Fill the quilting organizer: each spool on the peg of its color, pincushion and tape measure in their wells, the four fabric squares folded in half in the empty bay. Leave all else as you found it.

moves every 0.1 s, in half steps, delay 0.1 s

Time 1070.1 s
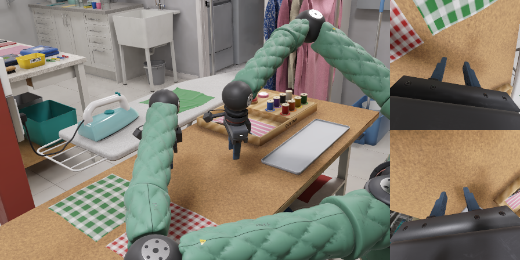C526 R521658527496598521481478596040e601577611 L469658517496598522481478596040e475636383

R474502448494482500500 L486502413493480498500
R474502448493482498500 L486502413493480498500
R474504445493480498500 L487502412492482497500
R473502446493480498500 L487502414492482497500
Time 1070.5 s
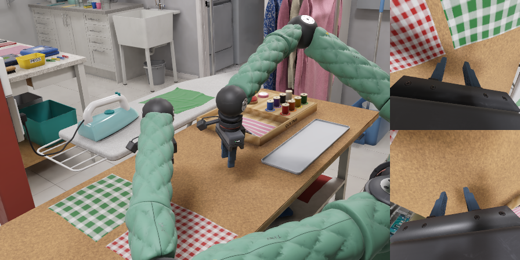C526 R515660516495599516468483593040e592580606 L465660499494598517467482593040e481637369

R473502446493480498500 L487502414493480498500
R473502446494480497500e454524464 L489500413493480498500
R471502445494480497500 L489500413494480497500
R470502443496482498500 L489500413494480497500
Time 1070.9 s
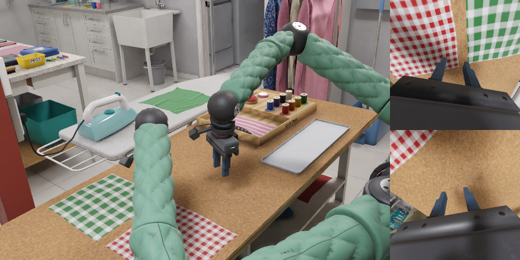C526 R509661505495599511454488588040e584585600 L462661481494599511455488588040e488639355

R470502446493482498500 L488502416494482497500
R471502448493480498500 L490500417493482495500
R470502446494480497500 L491502416493480495500
R469502445494480497500 L491502416494480497500
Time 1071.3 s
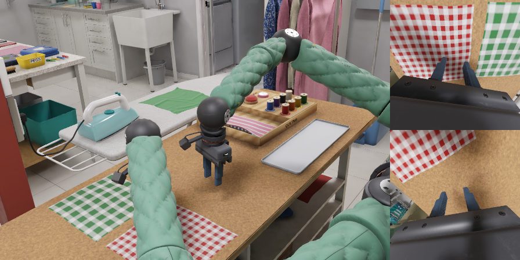C526 R502662494496600506442493581040e576589593 L459662463496600507443492582040e496640343

R469504442494480497500 L493502415494480497500
R470510443494482497500 L493506418494482497500
R471516448496484496500 L494516425494482497500
R476532459497486497500 L494532440494486497500
